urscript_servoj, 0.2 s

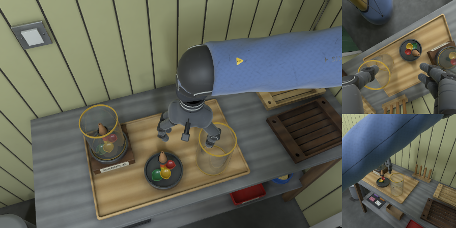R joints 25 130 -30 125 -67 29 114, 383 -679 239, 1 0 -100, 100 -2 1, 104, tips 0 -64 177, 15 63 179, -15 62 179. Torso joints 572. Base. Camera 332 -295 982, 13 -51 -85, -97 -23 -1
servoj([0.4317, 2.2756, -0.5217, 2.1875, -1.1762, 0.4991, 1.9835])
rq_move(81)
set_thumb([0.000, -0.064, 0.177])
set_index([0.015, 0.063, 0.179])
set_middle([-0.015, 0.062, 0.179])
set_torso([0.572])
set_base([0.000, 0.000, 0.0000])

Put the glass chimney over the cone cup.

servoj([0.5248, 2.3406, -0.6600, 2.1810, -1.1813, 0.5253, 1.8636])
rq_move(23)
set_thumb([0.000, -0.082, 0.177])
set_index([0.015, 0.081, 0.178])
set_middle([-0.015, 0.080, 0.178])
set_torso([0.573])
set_base([0.000, 0.000, 0.0005])
